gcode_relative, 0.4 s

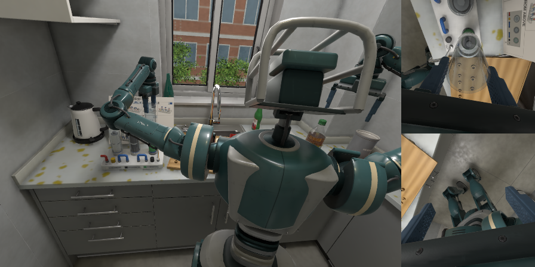R 281 -249 459, 0 0 -100, -48 -88 0, 110. L 372 543 311, 0 2 -100, 100 -6 0, 58. Base. Camera -428 116 686, 85 17 -50, 24 -97 7

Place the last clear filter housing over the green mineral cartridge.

T2 G91 G1 X-0.9 Y-0.5 Z-10.9 A-0.7 B0.0 C0.0 S47.0
